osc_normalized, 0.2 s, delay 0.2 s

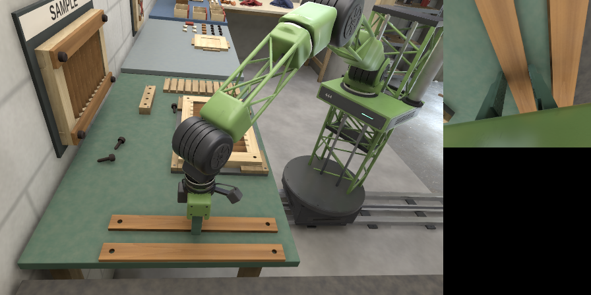R 1090 234 3, 0 0 -100, 52 85 0, 40. Base. Camera 1335 584 564, -51 -61 -60, -81 57 11

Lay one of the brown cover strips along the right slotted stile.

[0.000, 0.000, 0.075, 0.000, 0.000, 0.000, 1.00, 0.000, 0.000, 0.000]
